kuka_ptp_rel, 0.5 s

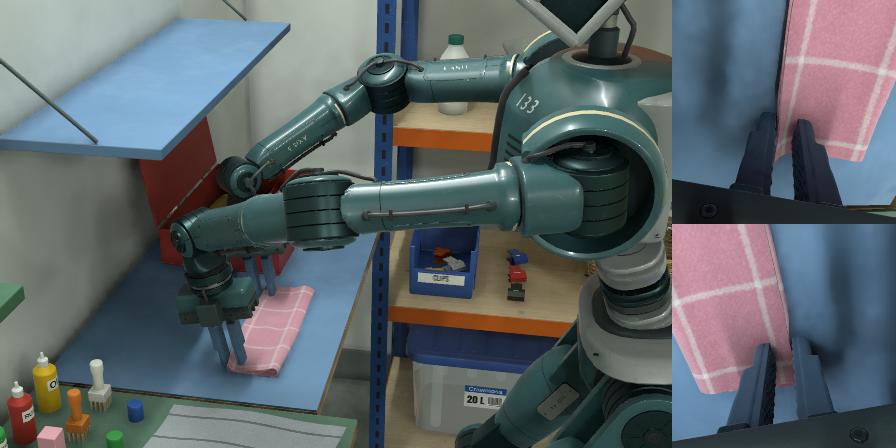R joints 85 12 -116 55 -71 73 -51, 536 -104 15, -17 0 -98, 98 1 -17, 14. L joints 86 13 -117 56 -69 74 -51, 527 114 17, -21 0 -98, -98 -1 21, 14. Torso joints 381. Base. Camera 151 1265 799, 17 -89 -42, -98 -19 0

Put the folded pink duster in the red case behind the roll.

R: PTP_REL {A1 2.16, A2 1.05, A3 -2.33, A4 4.00, A5 0.54, A6 -2.65, A7 2.10}
R: GRIP(23.3)
